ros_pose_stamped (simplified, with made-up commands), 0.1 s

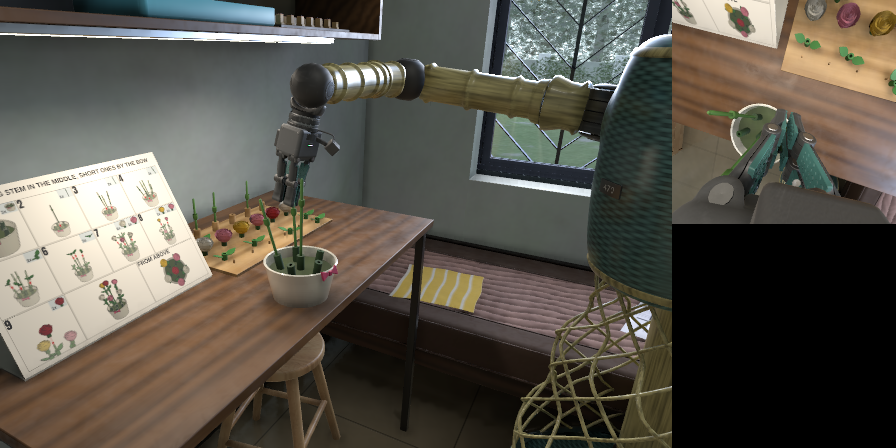R 826 -147 192, 23 2 -97, -58 -80 -16, 4. Camera 839 855 493, -11 -93 -34, -99 11 2
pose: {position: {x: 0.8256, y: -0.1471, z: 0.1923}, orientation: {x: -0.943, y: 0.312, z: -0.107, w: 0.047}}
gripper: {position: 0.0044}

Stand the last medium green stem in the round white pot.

pose: {position: {x: 0.8258, y: -0.1466, z: 0.1920}, orientation: {x: -0.943, y: 0.312, z: -0.107, w: 0.047}}
gripper: {position: 0.0284}
